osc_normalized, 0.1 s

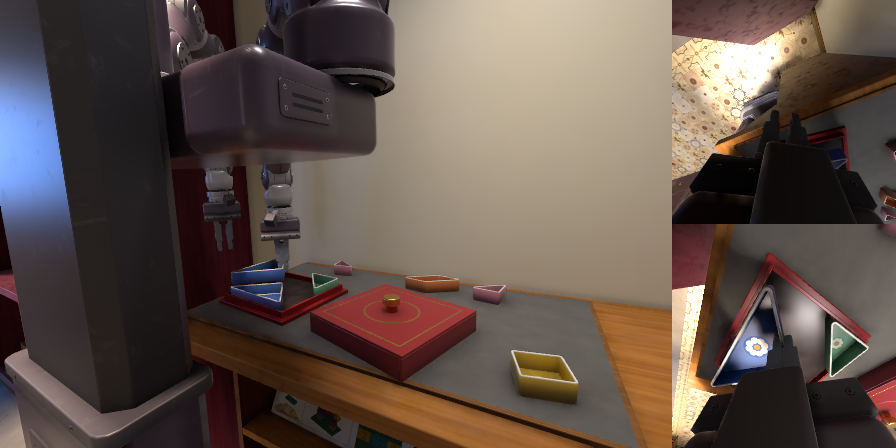R 318 154 75, 0 -1 -100, 64 -77 1, 3. L 304 356 117, 0 0 -100, 81 -58 0, 16. Base. Camera -289 -400 300, 83 53 -15, 54 -84 -4

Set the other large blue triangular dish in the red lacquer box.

[0.002, 0.010, -0.012, -0.008, 0.011, -0.014, 1.00, 0.000, 0.000, 0.000, 0.000, 0.000, 0.000, 0.66, 0.000, 0.000, 0.000]
